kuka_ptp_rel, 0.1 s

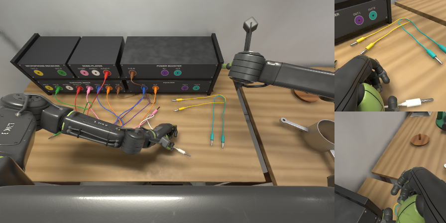R joints 80 53 -87 125 -147 100 -12, 523 -244 269, 71 23 -67, 17 -97 -17, 14, tips 17 27 106, 17 68 108, 6 44 74, -10 40 66, -22 39 59. L joints 64 33 -116 122 2 -47 120, 304 -33 49, -19 -49 -85, -95 32 3, 14, tips 17 -27 106, 17 -68 108, 7 -44 74, -10 -40 66, -22 -39 60. Torso joints 446. Base. Head 0 58. Camera 91 -1 640, 52 0 -85, 0 -100 0

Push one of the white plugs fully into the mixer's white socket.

R: GRIP(14.3)
L: PTP_REL {A1 -0.54, A2 -0.15, A3 -0.55, A4 -1.09, A5 -1.25, A6 2.53, A7 -1.16}
L: GRIP(14.4)
